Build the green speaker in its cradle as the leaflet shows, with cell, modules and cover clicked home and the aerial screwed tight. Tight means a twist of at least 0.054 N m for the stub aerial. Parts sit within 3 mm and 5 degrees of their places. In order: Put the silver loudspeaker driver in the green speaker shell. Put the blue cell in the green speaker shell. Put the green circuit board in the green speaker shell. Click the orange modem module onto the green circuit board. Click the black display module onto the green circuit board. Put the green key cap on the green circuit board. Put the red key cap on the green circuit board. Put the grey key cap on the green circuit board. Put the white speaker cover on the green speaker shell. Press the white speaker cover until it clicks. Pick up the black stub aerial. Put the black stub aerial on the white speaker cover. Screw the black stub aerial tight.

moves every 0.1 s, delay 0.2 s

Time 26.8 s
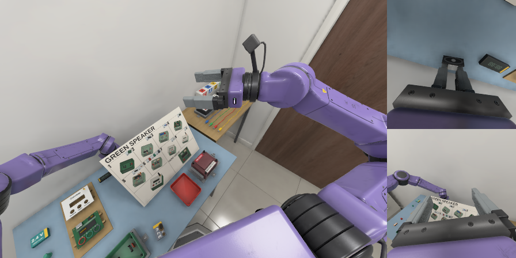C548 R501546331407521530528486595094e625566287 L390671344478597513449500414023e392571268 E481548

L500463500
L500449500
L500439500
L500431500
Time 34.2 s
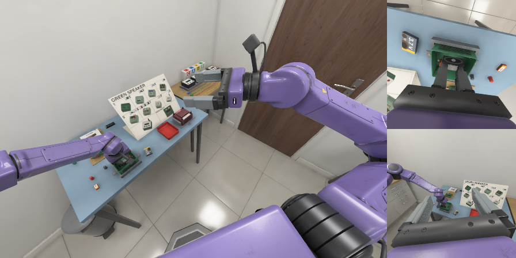C548 R501546331407521530528486595094e625566286 L410657337485597520434505425023e389558262 E481548

L503515498503500497500
L502514498
L502512499
L501509499
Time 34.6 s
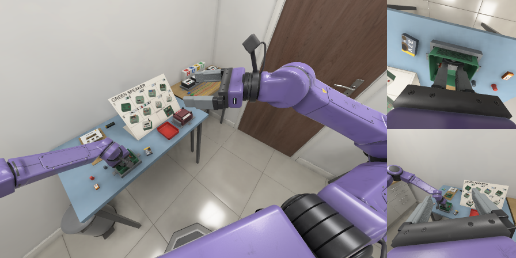C548 R501546331407521530528486595094e625566287 L410662337490596525435512425023e386562260 E481548

L499507499
L498506498
L498505498
L499505499500500501500
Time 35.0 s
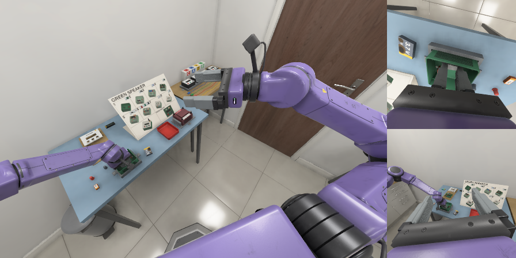C548 R501546331407521530528486595094e625566286 L410665336490596525435513425023e386564260 E481548

L500506500497500503500
L500507501495500505500
L501507502493500507500
L501506502493500507500
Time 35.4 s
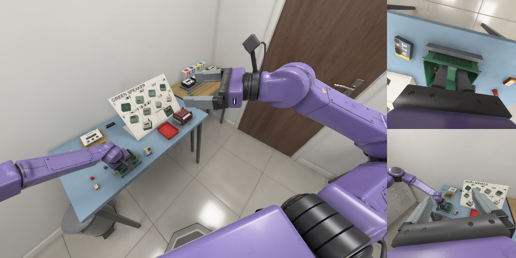C548 R501546331407521530528486595094e625566287 L410667336489596524435511425023e386564261 E481548

L501505501494500505500
hold
hold
hold
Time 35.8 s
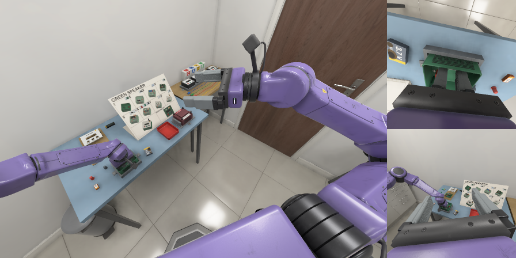C548 R501546331407521530528486595094e625566287 L410668337482597517434501425023e390565266 E481548

hold
hold
L500501500500500500510
L500500500500500500507
hold
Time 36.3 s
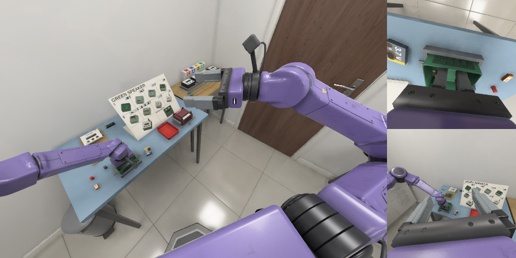C548 R501546331407521530528486595094e625566287 L410668337482597516434500425023e391565267 E481548

hold
L501494500
L501488500
L500478500
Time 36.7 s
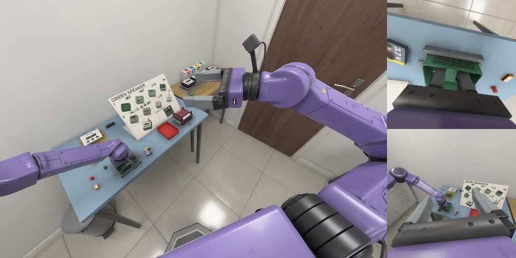C548 R501546331407521530528486595094e625566286 L410668337482597516434500425030e392564267 E481548

L500467500
L500455500
L500444499
L500437499
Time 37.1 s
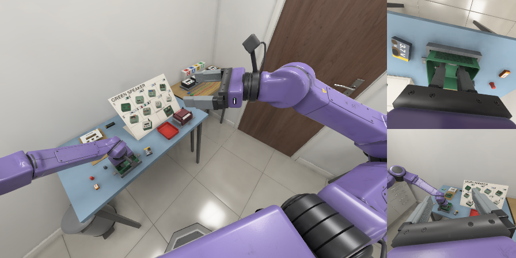C548 R501546331407521530528486595094e625566286 L410663337482597517434500425030e391561265 E481548

L500432499
L500430500500500500500
L500429500
L500428500
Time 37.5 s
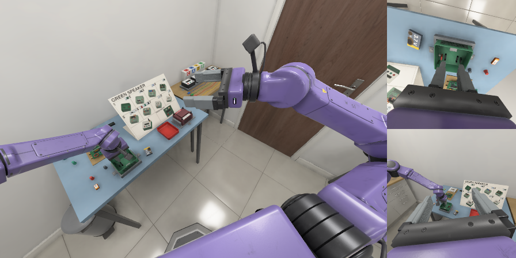C548 R501546331407521530528486595094e625566287 L410645337482597517434501425030e389552260 E481548

L500428499
L500428499
L500430499
L500436500
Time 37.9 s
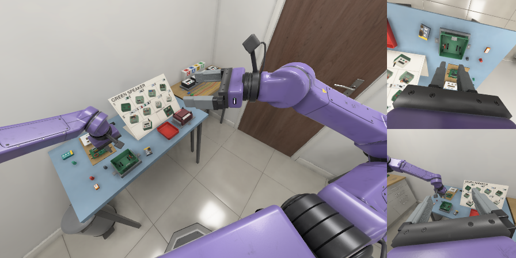C548 R501546331407521530528486595094e625566286 L410623337482597517434501425030e389542254 E481548

L500446500
L500460500
L500472500
L500484500
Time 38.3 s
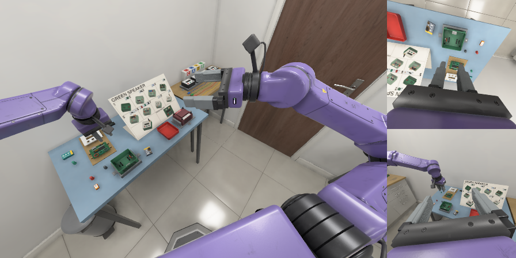C548 R501546331407521530528486595094e625566287 L410603336482597517434501425030e391535250 E481548

hold
hold
hold
hold
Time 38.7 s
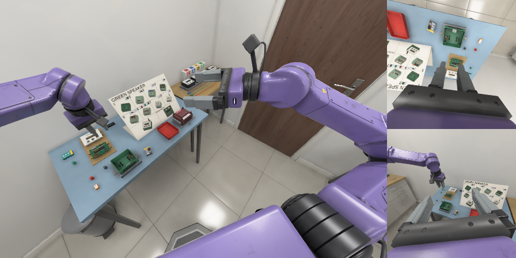C548 R501546331407521530528486595094e625566287 L410596336482597517434501425030e393532249 E481548

hold
B504500497
B512500493
B521500487
B530499481
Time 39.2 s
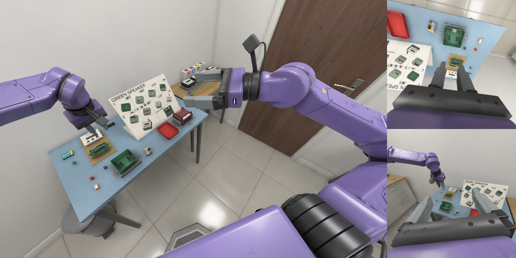C548 R501546331407521530528486595094e625566287 L410596337482597517434501425030e393532249 E481548

B538499475
B545499472
R501501502 L501500502 B551499470
B558498465
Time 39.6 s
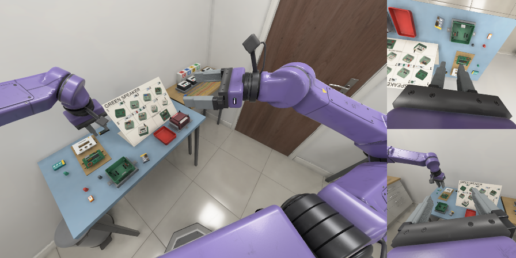C548 R501546331407521530528486595094e625566287 L410596337482597517434501425030e393532249 E481548

B563498462
B567497460
B570497459
B573497458
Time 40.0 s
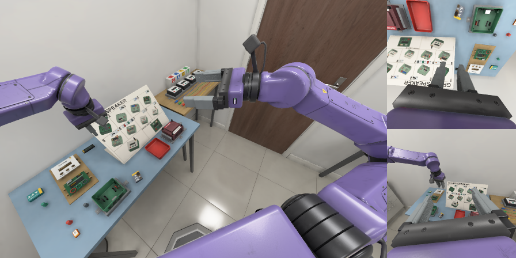C548 R501546331407521530528486595094e625566287 L410596337482597517434501425030e393532250 E481548

B574497459
L501500500 B574497457
B572497457
B570497459
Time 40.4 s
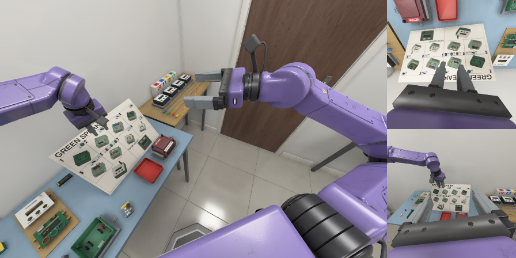C548 R501546331407521530528486595094e625566286 L410596336482597517434501425030e393532249 E481548

B567497461
L501499499 B563498464
B557498468
B551498471
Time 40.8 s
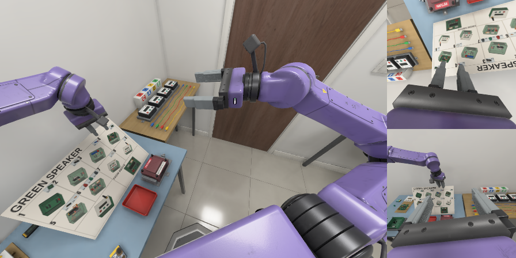C548 R501546330407521530528486595094e625566286 L411596336482597517434501425030e393532248 E481548

B544498474
B537499480
B528499485
L500499497 B520499489
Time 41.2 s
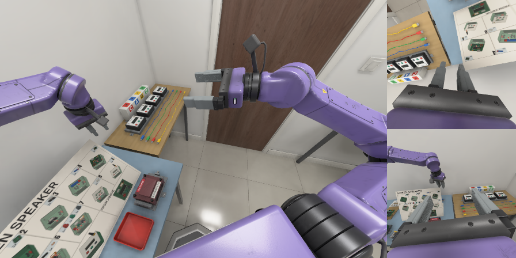C548 R501546330407521530528486595094e625566286 L410596336482597516434500425030e393532248 E481548

B511499493
hold
R500498497
L500498497
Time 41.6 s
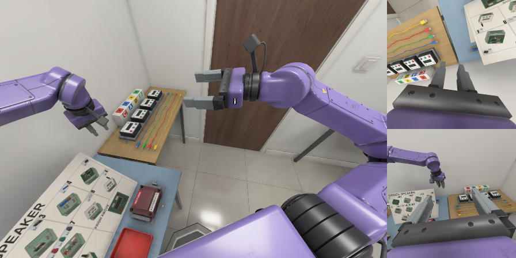C548 R501546330407521530528486595094e625566286 L410596336482597516434500425030e393532248 E481548

hold
hold
hold
hold
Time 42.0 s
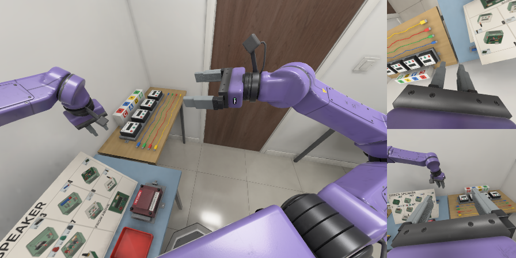C548 R501546331407521530528486595094e625566287 L410596336482597517434501425030e393532249 E481548

hold
L497503499500497500500 B500500500
L493508500500493499500
L487514502499488499500
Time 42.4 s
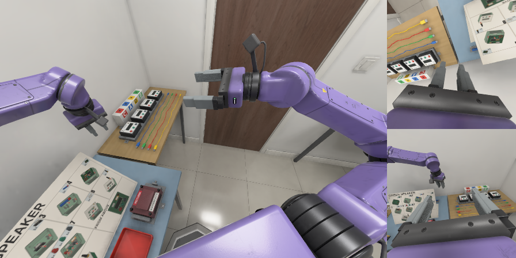C548 R501546331407521530528486595094e625566286 L410596336482597517434501425030e393532248 E481548

L482519503499483498500
L477524503498479498500
L474527503498476497500
L473529503498474497500
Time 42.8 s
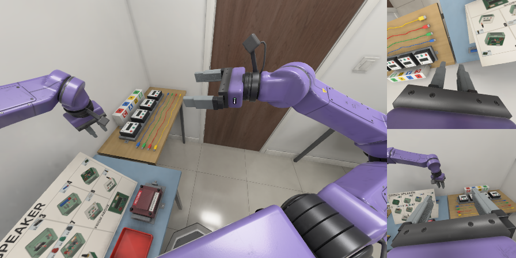C548 R501546331407521530528486595094e625566286 L406600337481597514444501417030e392534250 E481548

L473530503499473497500
L472530503499472497500
L472530503500472497500
L473529502500473497500
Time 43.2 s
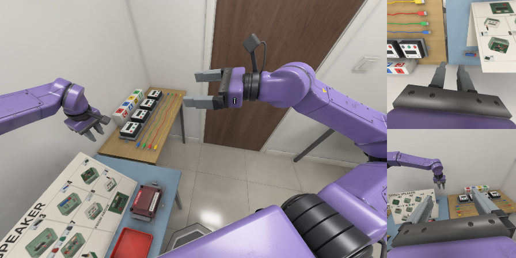C548 R501546331407521530528486595094e625566287 L399608338481598507465500406030e392538253 E481548

L473530502500473497500
L474529501500473497500
L475529500500472497500
L477528498500473497500
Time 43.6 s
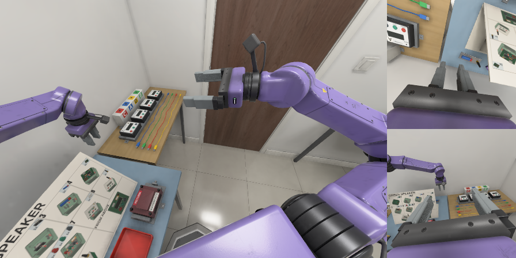C548 R501546331407521530528486595094e625566287 L391617339484599502494501400030e391543256 E481548

L478527495501473497503
L480526492501473497500
L481526490501472497500
L482526487502472497500
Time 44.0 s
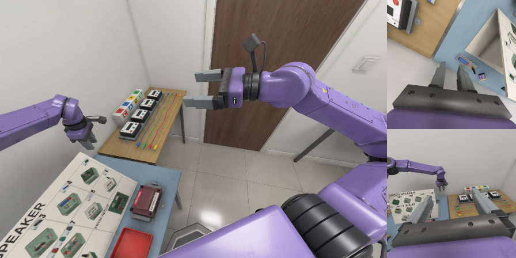C548 R501546331407521530528486595094e625566286 L384625338487599497523500403032e389549259 E481548

L483525485502473497504
L485525482502473497500
L486524480502473497500
L487524478502473498500
